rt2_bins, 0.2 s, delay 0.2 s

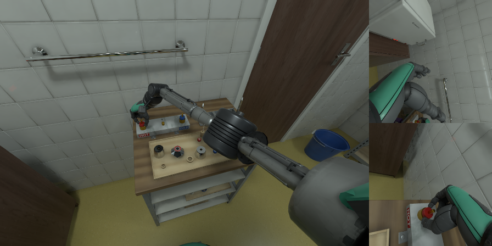R 662 26 67, 1 0 -100, 56 83 0, 16, tips 17 25 125, 15 68 125, 6 45 70, -9 41 62, -21 40 56. L 246 471 440, 85 -50 17, -53 -75 41, 96, tips 15 12 123, 21 -106 124, 4 -106 125, -13 -107 122, -28 -104 102. Base. Head -16 38. Camera 125 -23 549, 69 -22 -69, -27 -96 3

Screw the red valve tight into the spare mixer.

0 128 128 128 128 128 128 236 122 133 128 134 123 128 128 128 128 128 128 128 128 128 128 128 128 128 128 128 128 0 128 128 128 128 128 128 128 128 128 128 128 128 128 128 128 128 128 128 128 128
